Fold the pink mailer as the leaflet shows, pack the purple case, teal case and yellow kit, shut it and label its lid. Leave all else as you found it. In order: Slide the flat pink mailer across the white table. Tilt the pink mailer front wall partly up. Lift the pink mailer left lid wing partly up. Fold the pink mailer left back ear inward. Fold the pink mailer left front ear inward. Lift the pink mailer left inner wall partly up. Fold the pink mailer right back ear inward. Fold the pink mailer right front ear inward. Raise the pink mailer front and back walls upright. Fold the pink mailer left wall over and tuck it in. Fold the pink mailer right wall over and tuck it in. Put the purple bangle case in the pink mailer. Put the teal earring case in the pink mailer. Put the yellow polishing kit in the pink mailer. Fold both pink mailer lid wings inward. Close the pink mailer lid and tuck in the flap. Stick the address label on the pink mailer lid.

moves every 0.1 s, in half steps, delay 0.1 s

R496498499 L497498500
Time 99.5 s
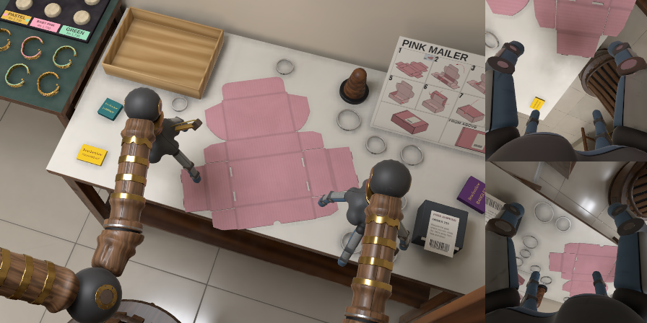C566 R572823355500600500414500551195t500390679i609500679m500609679r391500679e539758256 L444831403500600500586500449195t500610679i610500679m500390679r390500679e425768301

R497492500 L498494499
R498478499e502480504 L497480498e502480504
R498462499e502462504 L497464498e502462504
R497450498e502454504 L496452499e502454504
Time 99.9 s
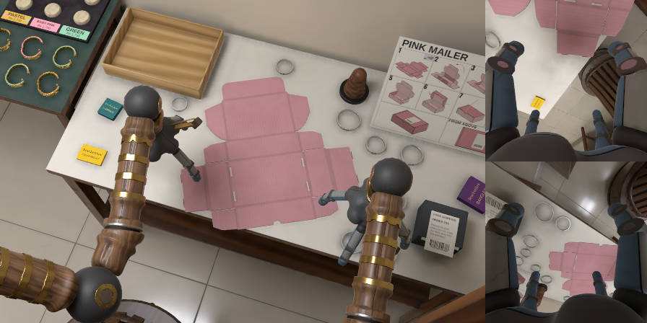C566 R572817355500600500414500551195t500390679i609500679m500609679r391500679e539754256 L445825403500600500586500449195t500610679i610500679m500390679r390500679e425764301

R494450498e501456506 L496452499e503456505
R496458499e501458506 L496458499e502458504
R497472500e499464507 L497472500e499464504
hold
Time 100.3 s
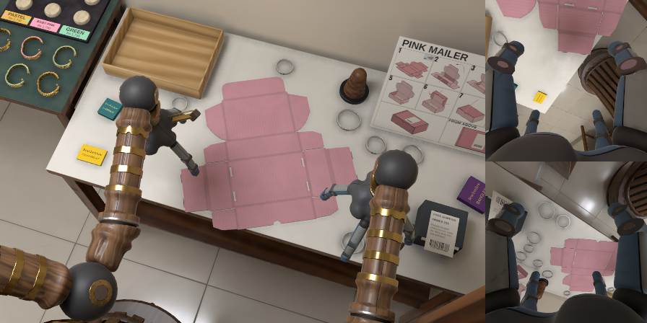C566 R572809355500600500414500551195t500390679i609500679m500609679r391500679e539745256 L444818403500600500586500449195t500610679i610500679m500390679r390500679e425755301

hold
hold
hold
hold
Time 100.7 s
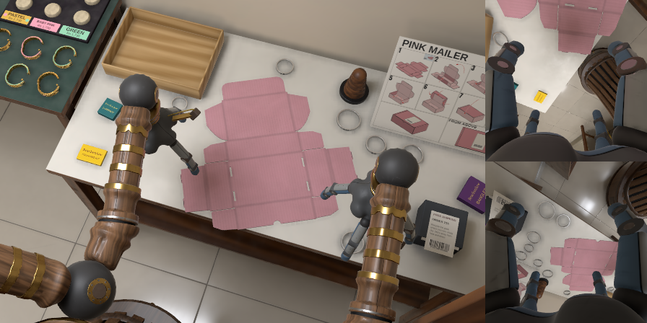C566 R572810355500600500414500551195t500390679i609500679m500609679r391500679e539745256 L444818403500600500586500449195t500610679i610500679m500390679r390500679e425755301

R461512517500488500500t500504500i496500500m500496500r504500500 L473510512500528500500
R426528536500474500500t500509500i491500500m500491500r509500500 L449520526500554500500
R409534547500468497500t500512500i488500500m500489500r512500500 L436526536500562500500
R410532546501468498500t500510500i489500500m500489500r511500500 L436526536500564497500
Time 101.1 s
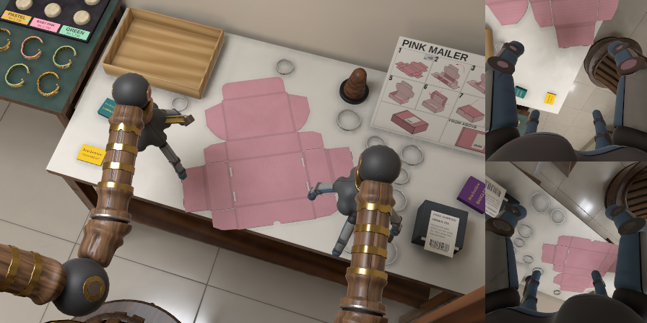C566 R560815361500600500407500537182t500399679i601500679m500601679r399500679e536747260 L436822408499600500565501424195t500610679i610500679m500390679r390500679e417762306

R412534543500470500500t500507500i489500500m500489500r511500500e488510534 L438526533500564497500
R414534541500470500500t500505500i489500500m500489500r511500500e490506538 L442522531501564498500
R415534540500470500500t500505500i489500500m500489500r511500500 L442524531500562500500
R414534541502470501500t500506500i489500500m500489500r511500500 L441524532500562500500
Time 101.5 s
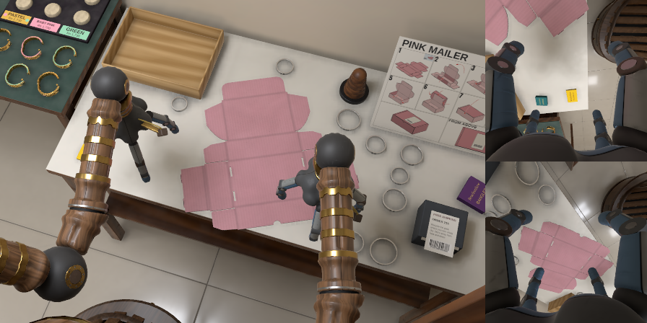C566 R541823371501600500401501515161t500407679i588500679m500588679r412500679e533750267 L424827416500600500521500402195t500610679i610500679m500390679r390500679e403772314

R414534544502470501500t500507500i489500500m500489500r511500500 L440524531500562500500
R414534544500470500500t500508500i489500500m500489500r511500500 L440524531501562498500
R412534543500470500500t500509500i489500500m500489500r511500500 L438526533500562497500e449520536
R414534541502470501500t500509500i489500500m500489500r511500500 L440526534500564497500e457516535
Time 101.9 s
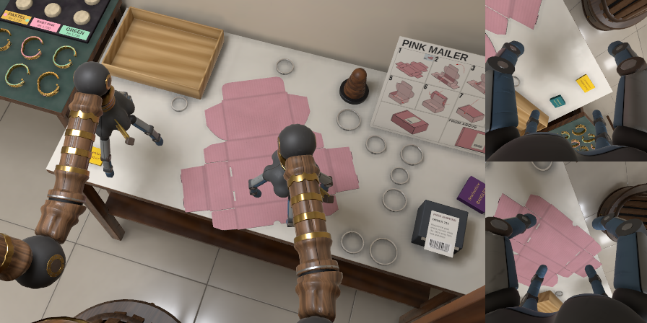C566 R523831381500600499400500491139t500417679i575500679m500575679r425500679e529752277 L411833423500600500473500404195t500610679i610500679m500390679r390500679e389779322

R415532542503470500500t500509500i488500500m500488500r512500500 L442524531501564498500e458514533
R422530537501472498500t500509500i488500500m500488500r512500500 L445522528502558501500
R450518521500482500500t500509500i488500500m500488500r512500500 L465512515500534500500
R482504506502494501500t500510500i488500500m500488500r512500500 L486502504501510498500
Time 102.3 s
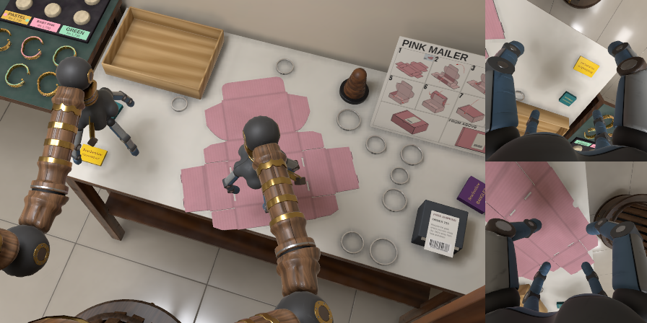C566 R507838389501600499404500472114t500428679i561500679m500561679r439500679e524753287 L401838429500600499438500422195t500610679i610500679m500390679r390500679e381781327

Rt500512500i487500500m500487500r513500500
Rt500512500i487500500m500487500r513500500 L501498496
R500498497t500512500i487500500m500487500r513500500
Rt500513500i494500500m500494500r506500500 L498500499500500500500
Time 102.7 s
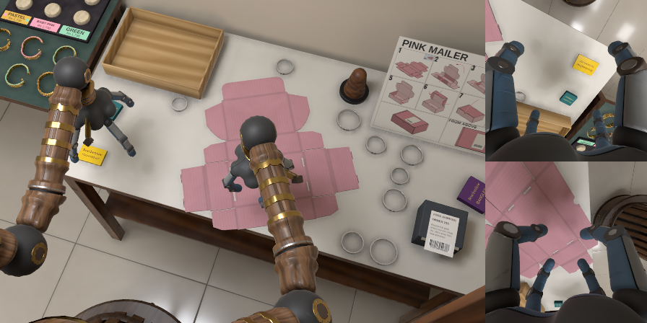C566 R508837389500600500404500472081t500444679i545500679m500545679r455500679e525753286 L401838429501600500438501422195t500610679i610500679m500390679r390500679e380781327

Rt500513499i494500499m500494499r506500499
R496496499t500513500m500496500
Rt500503499i492500498m500492498r508500498
Rt500511495i479500492m500479492r521500492
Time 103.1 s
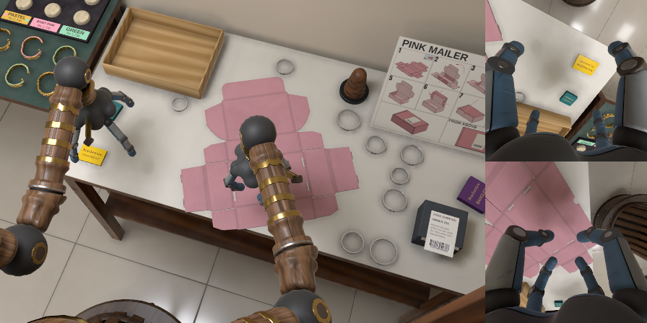C566 R507837389500600500404500472063t500456679i539500678m500539678r461500678e525753286 L401838429501600500437500422195t500610679i610500679m500390679r390500679e380781327

Rt500503500i500500501m500499500r501500500
Rt500508498i494500497m500493497r506500497
Rt500498503i511500504m500511504r489500504
Le490502510
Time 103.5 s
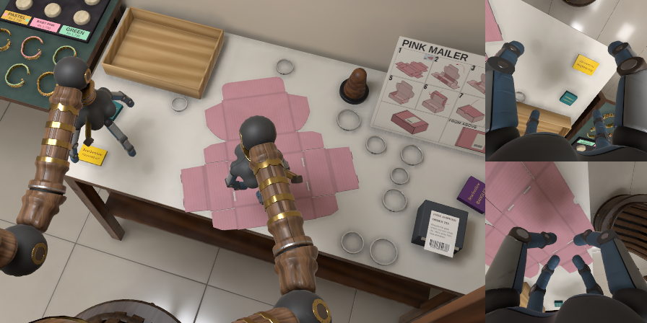C566 R507837389500600500404500472053t500462678i535500677m500534677r465500677e525753286 L401838429501600500437500422195t500610679i610500679m500390679r390500679e380781327

Rt500497502 Le476506514
Le478504511
hold
hold
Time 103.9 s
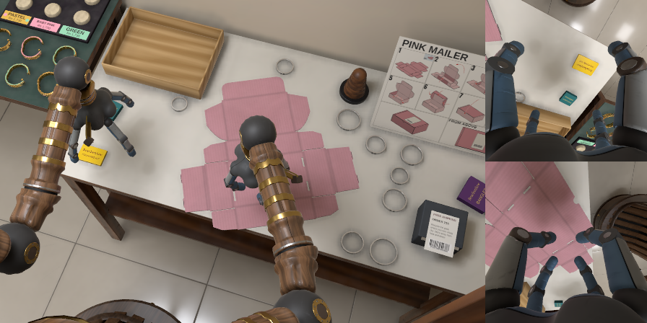C566 R507837389500600500404500472060t500460679i540500679m500540679r460500678e525753286 L401838429500600500438500422195t500610679i610500679m500390679r390500679e375783328

hold
Re492506504
Re474524500
Re458538498
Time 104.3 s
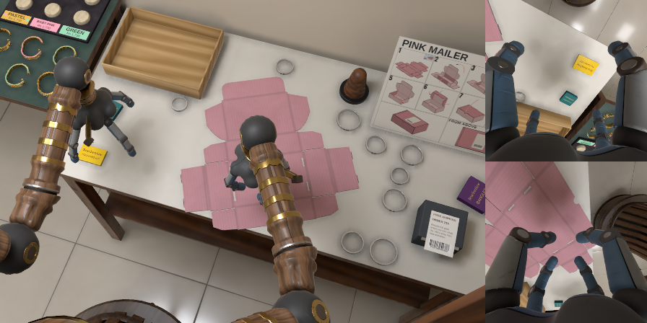C566 R507837389500600500404500472060t500460679i540500679m500540679r460500678e522755286 L401838429501600500438500422195t500610679i610500679m500390679r390500679e375783328

Re451540497
Re452538500
Re450536501
Re451532504
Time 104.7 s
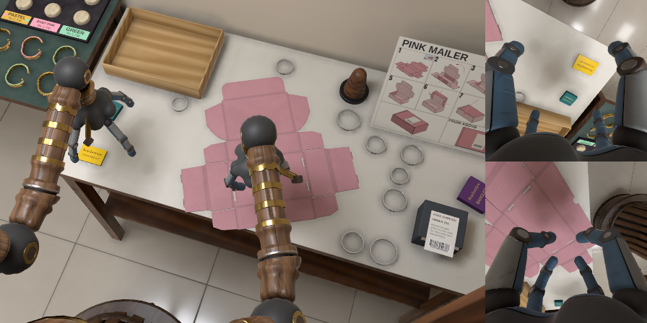C566 R507837389499600500404500472060t500460679i540500679m500540679r460500678e511764284 L401838429501600500438500422195t500610679i610500679m500390679r390500679e375783328

Re452528505 L498498499
Re454526507
Re455522508
Re457520509
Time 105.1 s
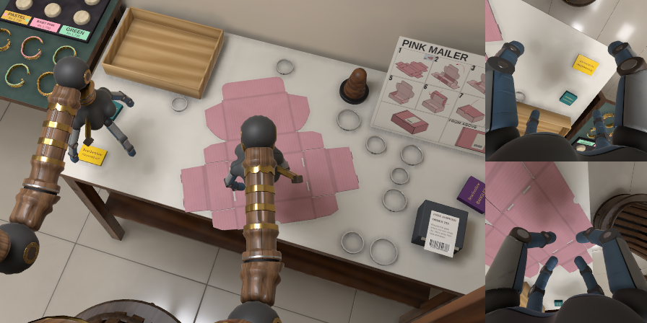C566 R507837389499600500404499472060t500460679i540500679m500540679r460500678e501770284 L401838429501600500438500422195t500610679i610500679m500390679r390500679e375783328

Re458518510
Re460516512
Re463512511
Re464510513
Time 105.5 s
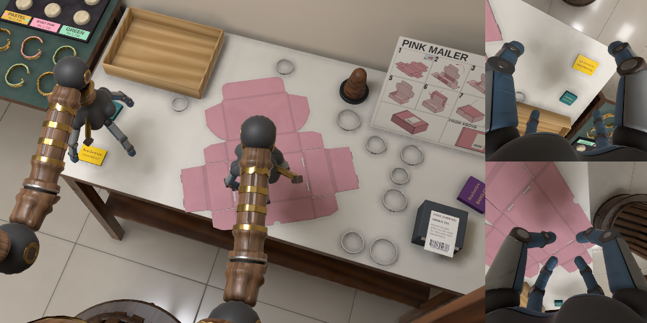C566 R507837389500600500404500472060t500460679i540500679m500540679r460500678e492774285 L401838429501600500437500422195t500610679i610500679m500390679r390500679e375783328

Re466508511
Re467508512
Re473506512
hold
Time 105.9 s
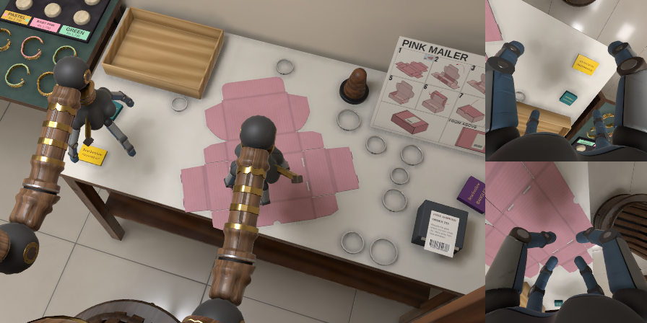C566 R507837389500600500404500472060t500460679i540500679m500540679r460500678e484777287 L401838429501600500437500422195t500610679i610500679m500390679r390500679e375783328

hold
hold
B500499501
B502493505
B505482512
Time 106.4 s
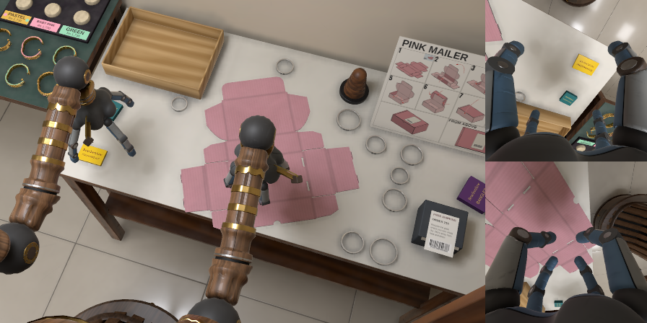C566 R507837389500600500404500472060t500460679i540500679m500540679r460500678e485777287 L400838429501600500438501422195t500610679i610500679m500390679r390500679e376783328

B508469520
B511458528
B514449533
B516445536
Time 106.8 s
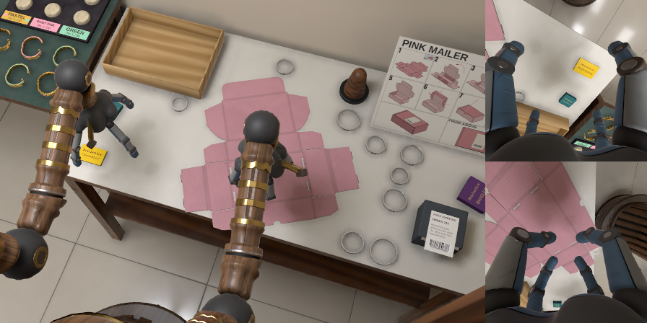C566 R514837394500600500407500464060t500460679i540500679m500540679r460500678e500777290 L405838425501600500444501417195t500610679i610500679m500390679r390500679e388783322

B516444537
B515447536
B513453533
B511461527
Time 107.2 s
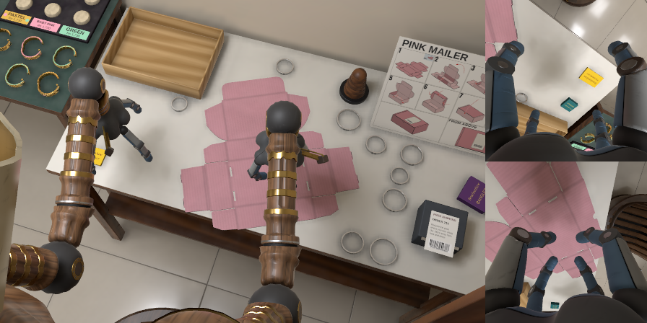C566 R525837401500600500411500454060t500460679i540500679m500540679r460500678e520777297 L412838420500600500454500411195t500610679i610500679m500390679r390500679e406783316

B508472519
B504484511
hold
hold
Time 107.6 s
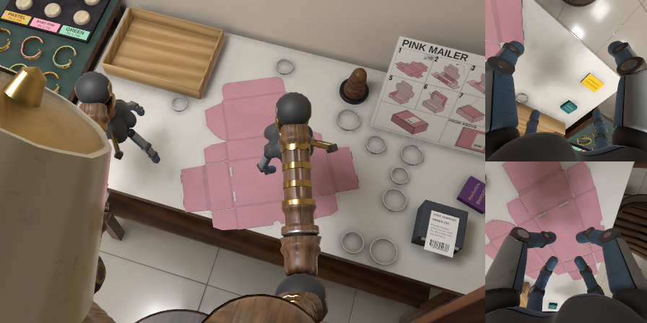C566 R527837404500600500413500451060t500460679i540500679m500540679r460500678e527777299 L414838418500600500457500410195t500610679i610500679m500390679r390500679e412783314

hold
hold
hold
hold
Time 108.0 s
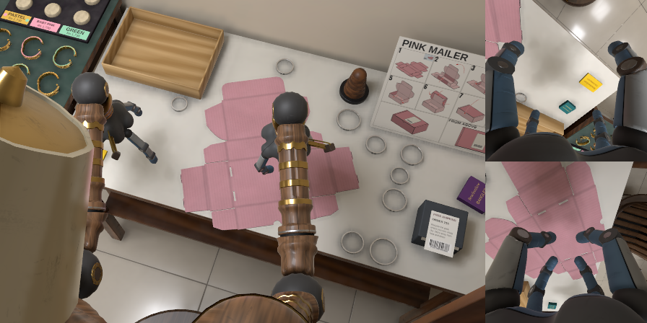C566 R526837404500600500413500451060t500460679i540500679m500540679r460500678e527777299 L413838418501600500457501410195t500610679i610500679m500390679r390500679e412783314

hold
hold
hold
hold
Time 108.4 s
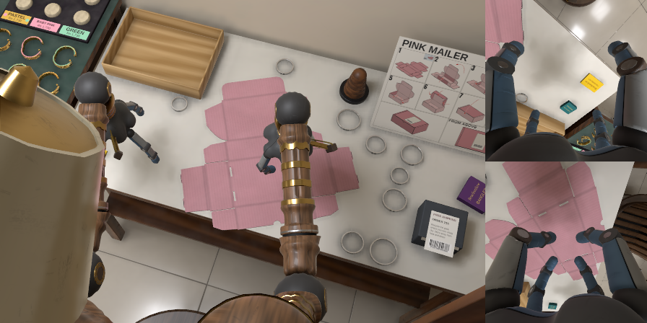C566 R527837404500600500413500451060t500460679i540500679m500540679r460500678e527777299 L414838418501600500457500410195t500610679i610500679m500390679r390500679e412783314

Lt500495503i497500501m500503501r503500501
Lt500463511i482499507m500518507r518499507
Lt500424510i454497512m499546512r546498512
Lt500394493i429495509m499571509r571497509
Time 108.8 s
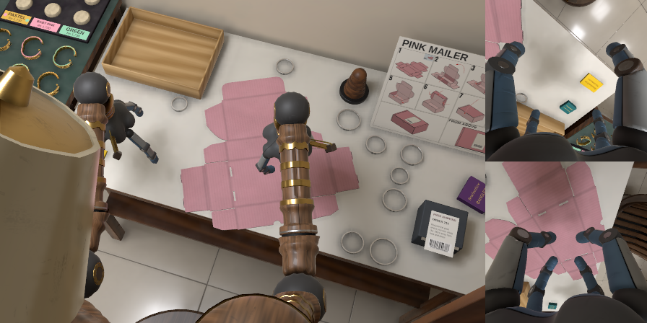C566 R527837404500600500413500451060t500460679i540500679m500540679r460500678e527777299 L413838418501600500457500410172t500590687i601500682m500399682r398500682e412783314

Lt500398472i433496503m499567503r567497503
Lt500436472i460497500m500540500r540498500
Lt500472483
Lt500492494i501500500m500499500r499500500
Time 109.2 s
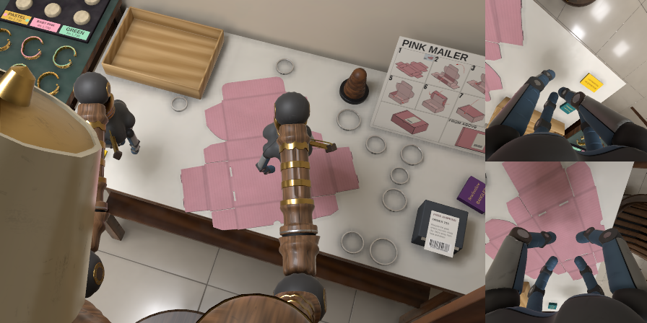C566 R527837404500600500413500451060t500460679i540500679m500540679r460500678e527777299 L413838418501600500457500410000t500478665i535495690m499466690r466496690e412783314

Lt500502502i497502493m500504493r504501493
Lt500511507i495504474m501506474r505502474
Lt500517511i497505452m501505452r505503452
Lt500523514i506504451m501496450r494503451
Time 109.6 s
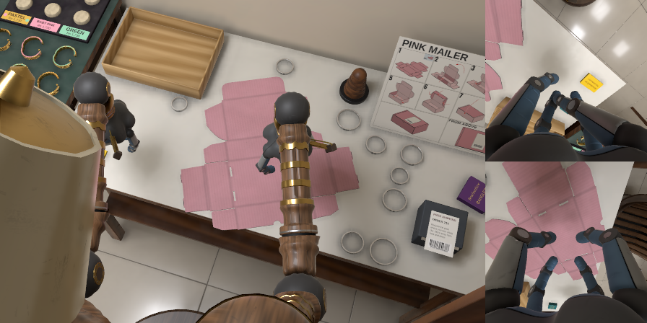C566 R527837404500600500413500451060t500460679i540500679m500540679r460500678e527777299 L413838418501600500457500410000t500479666i525497675m499470678r476498675e412783314

Lt500521513i511502467m501502462r490502471
Lt500510506m500497482
Li504500496m500495495r495500497
Lr497500496
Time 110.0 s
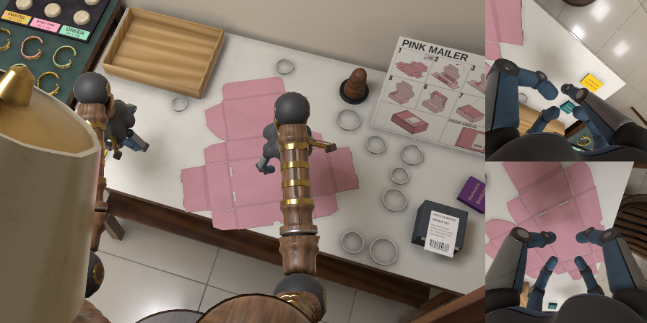C566 R527837404500600500413500451060t500460679i540500679m500540679r460500678e527777299 L413838418501600500457500410010t500499678i533500633m500469633r468500636e412783314

R507500505500498500500 L502504496504504499500
R520506520498496501500 L508512491512512496500
R532508531497494502500 L510518487518518494500
R534508534497492502500 L509518488522522493500
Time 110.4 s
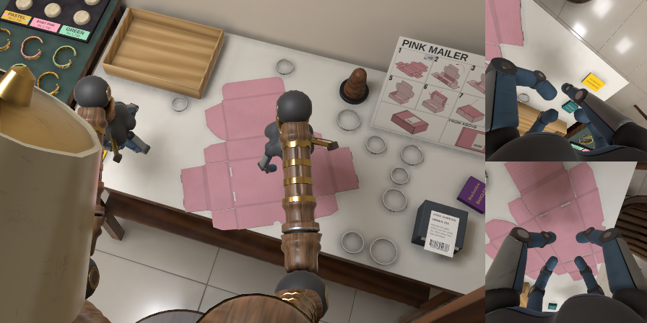C566 R531839408499600499414498448060t500460679i540500679m500540679r460500678e530774304 L415840417503600508450508414014t500500679i534500632m500466632r466500632e402785309

R534510534498492504500 L510518490524522491500
R538514539503492510500 L520522490524514486500e368500469
R542516543508492514500 L533530487524508479500e384494466
R546520545512494519500 L540534483525504473500e406490462
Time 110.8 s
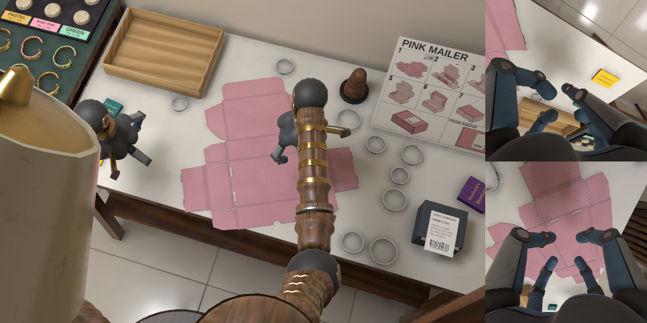C566 R539842417493600499418493443060t500460679i540500679m500540679r460500678e536767313 L420845416513596525443527423014t500500679i534500632m500465632r466500632e374786301

R550528550520496525500 L562540485522488467500
R556534558530498532500 L588546489517470461500
R555536556537506527500 L610544497508458468500
R550534550540514515500 L619536508495452481500
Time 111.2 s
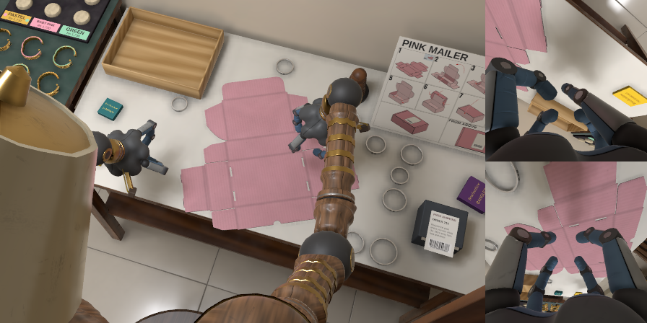C566 R548848428474596514421487440060t500460679i540500679m500540679r460500678e542761319 L435854415527588539462547420015t500500679i534500632m500465632r466500632e368785296

R537528537534516501500 L606524515486460496500
R527520527527516489500 L583512518482472506500
R517516522523518484500 L569506520479476512500
R515522519519516485500 L559514517481480512500
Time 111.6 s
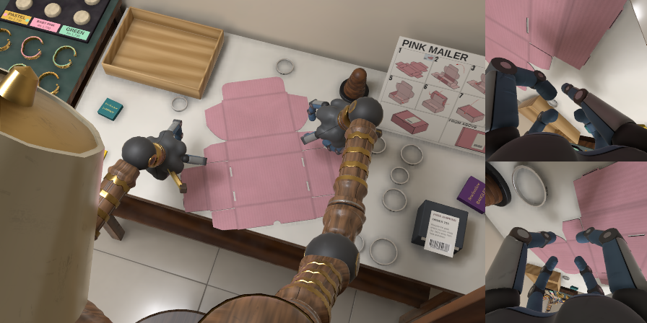C566 R556854437477590537415500447060t500460679i540500679m500540679r460500678e540765314 L456859419518592536486538409015t500500679i534500632m500465632r465500632e394786305

R512542516514508492500 L546538507492486506500
R511556511509504498500 L532556498501492502500
R505546503 L515550496e525496503
R496526495 L506532495
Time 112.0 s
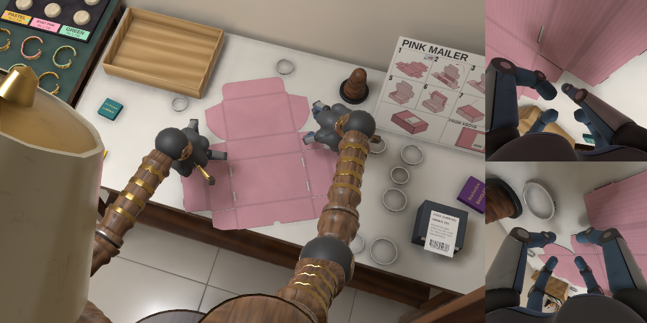C566 R559864441483588545412508453060t500460679i540500679m500540679r460500678e540763317 L465868420511594532493533406015t500500679i534500632m500465632r466500632e405785308

R491510489502500499500 L505512491
R488500484 L503502490
R481498476 L495500491500504500500t500503501
R476500470499500498500 L488500491499506498500
